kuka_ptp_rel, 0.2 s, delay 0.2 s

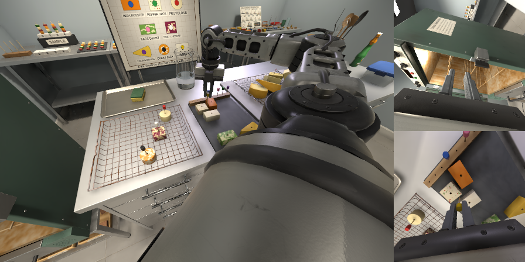R joints 82 91 -81 97 -89 91 69, 354 -507 121, 0 1 -100, -89 -47 -1, 13. L joints 7 63 -57 142 124 69 4, 398 215 140, 100 0 0, 0 0 -100, 22. Torso joints 471. Base. Head -54 48. Camera 87 -64 442, 40 -54 -74, -80 -59 0

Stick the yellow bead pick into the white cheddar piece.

R: PTP_REL {A1 -1.13, A2 2.07, A3 -0.34, A4 3.36, A5 -0.40, A6 -1.33, A7 -7.05}
R: GRIP(9.4)
